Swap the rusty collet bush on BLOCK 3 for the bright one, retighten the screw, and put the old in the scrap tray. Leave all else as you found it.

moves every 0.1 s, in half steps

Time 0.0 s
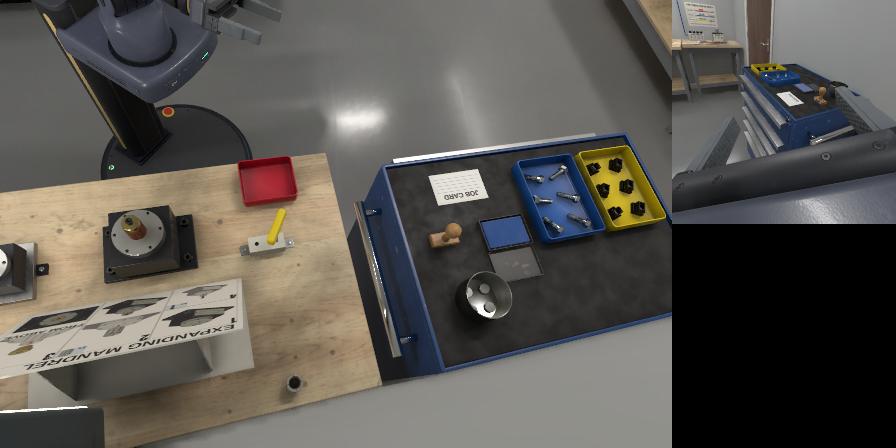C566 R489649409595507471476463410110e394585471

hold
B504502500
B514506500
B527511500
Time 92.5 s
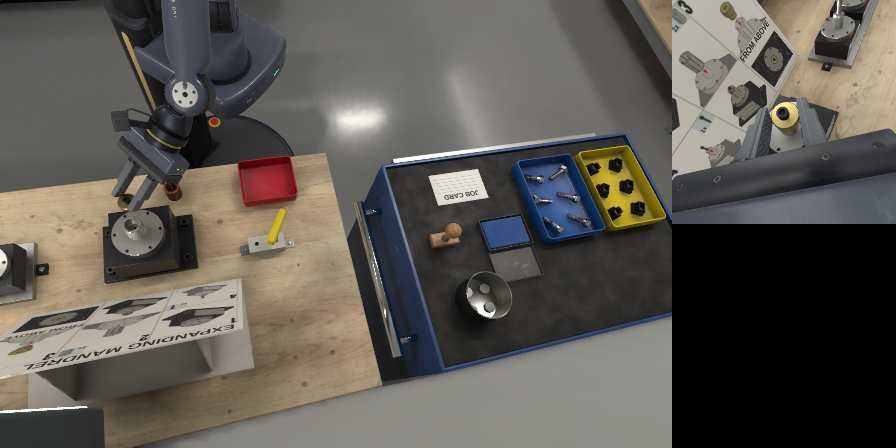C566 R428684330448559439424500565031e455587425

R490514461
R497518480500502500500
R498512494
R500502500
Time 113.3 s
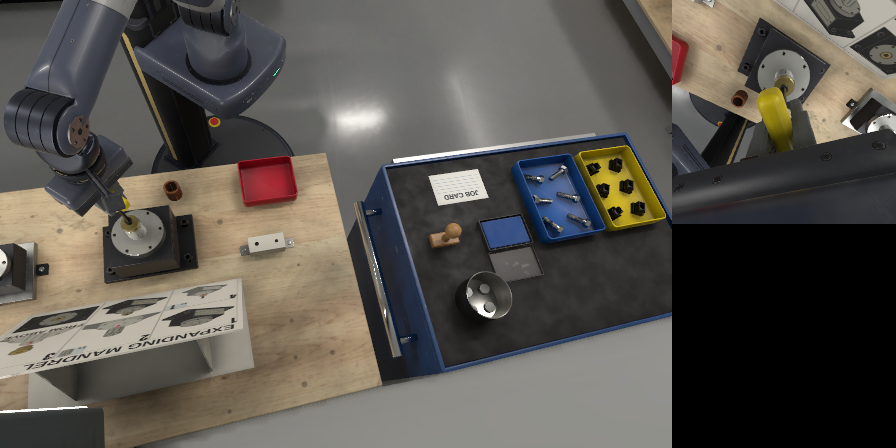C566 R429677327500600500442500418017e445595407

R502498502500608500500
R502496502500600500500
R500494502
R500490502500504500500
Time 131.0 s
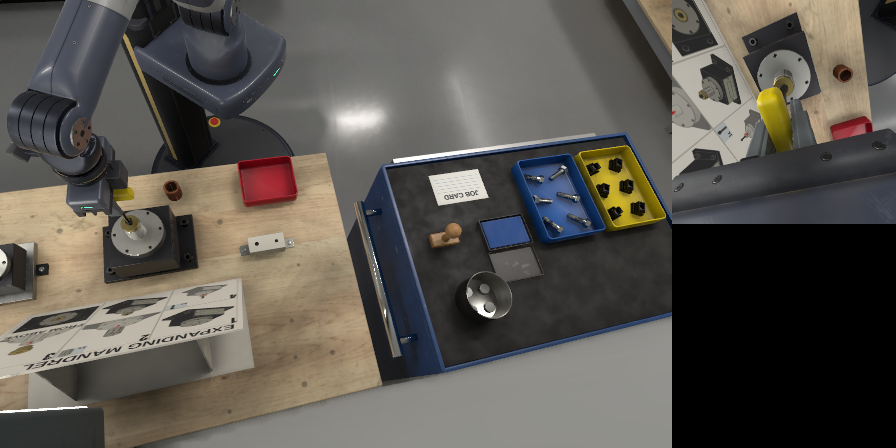C566 R429677327500600500495500600017e445595407

R500498502500608500500
R500498502500608500500
R500498502500610500500
R500498502500610500500
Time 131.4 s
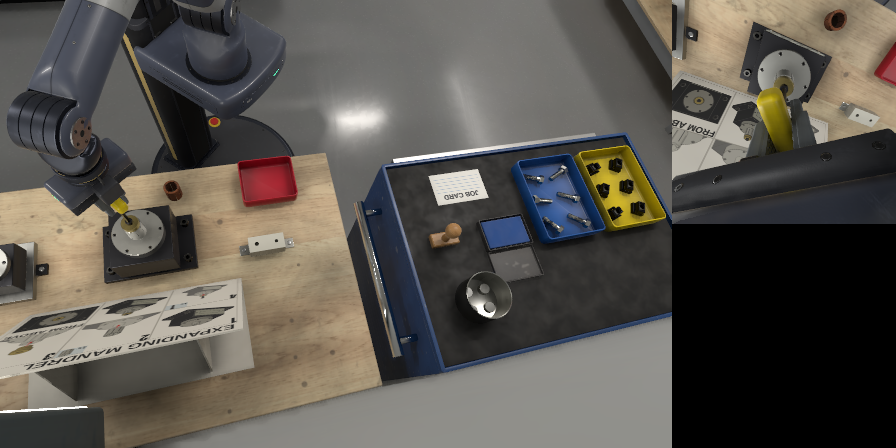C566 R429677327500600500570500571017e445595407

R500498502500606500500
R500498502500606500500
R500498502500606500500
R500498502500610500500
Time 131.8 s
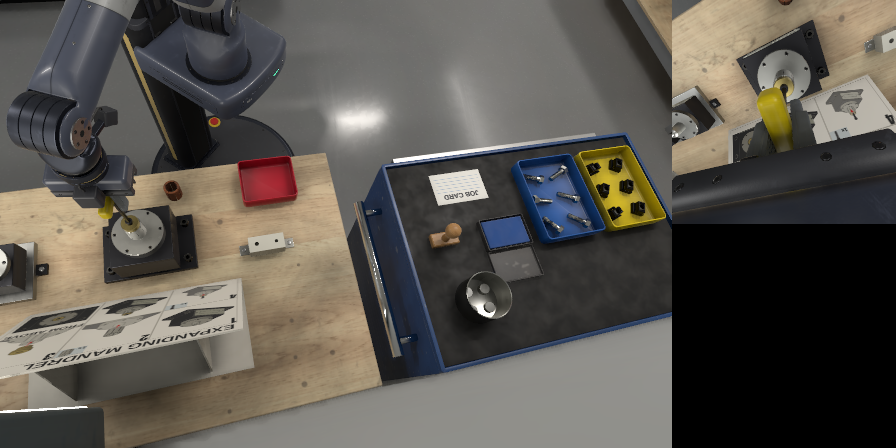C566 R429677327500600500600500499017e445595407

R500498502500608500500
R500498502500608500500
R500498502500608500500
R500498502500610500500
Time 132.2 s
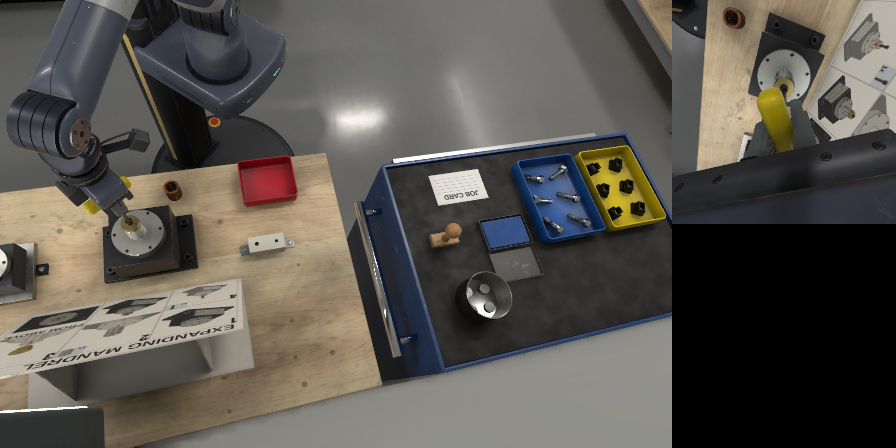C566 R429677327500600500568500427017e445595407

R500498502500608500500
R500496502500606500500
R500496502500608500500
R500496502500608500500
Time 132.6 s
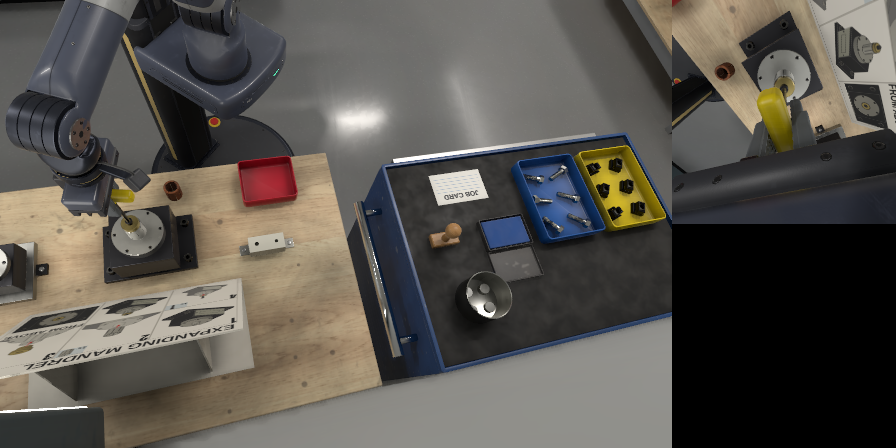C566 R429677327500600500493500400017e445595407

R502496502500606502500
R502496502500608502500
R500496502498610500500
R500496502498606500500
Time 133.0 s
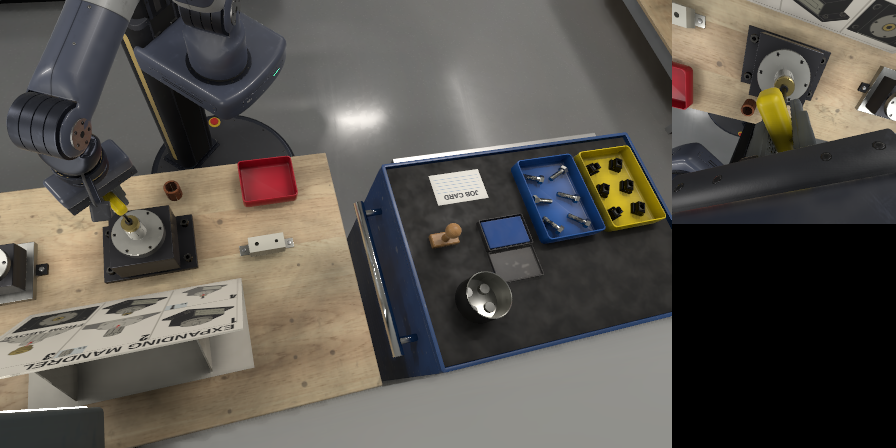C566 R429677327500600500425500434017e445595407

R500496502500568500500
R502496502500528500500
hold
hold
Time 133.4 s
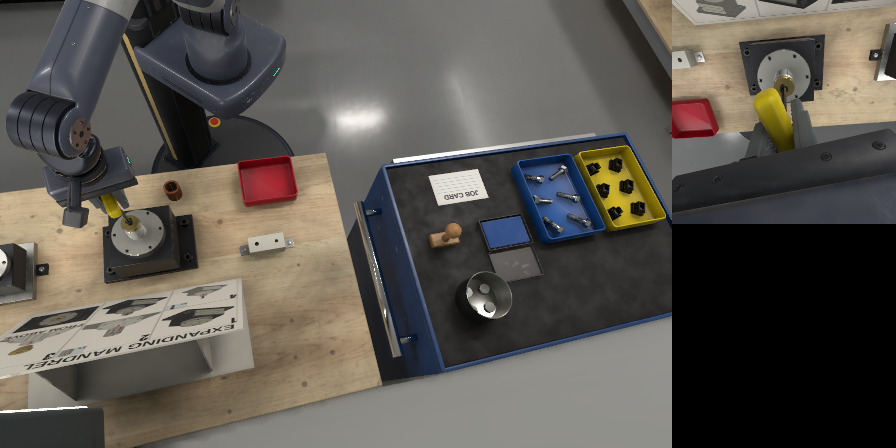C566 R429677327500600500409500458019e445595407

R502496502500486502500
R502496502500468502500
R500486502500474500500
R500476502
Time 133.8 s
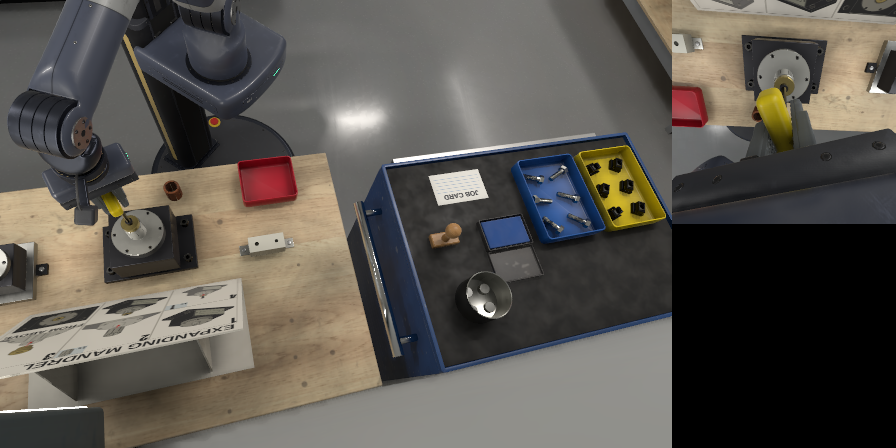C566 R429676327500600500417500444017e445595407

R500476502
R502480500500492500500
R500488500500454500500
R500496500500414500500
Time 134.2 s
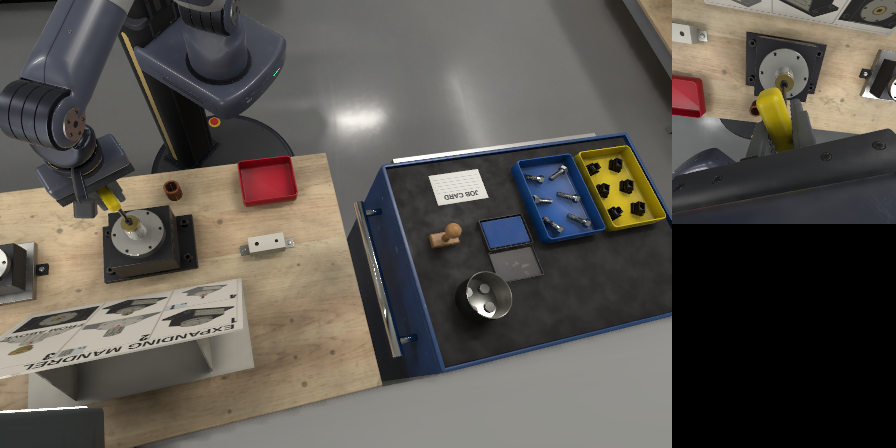C566 R429672327500600500426500432017e445595408

R500498502500394500500
R502498502500392500500
R502498502500390500500
R504500502500398500500
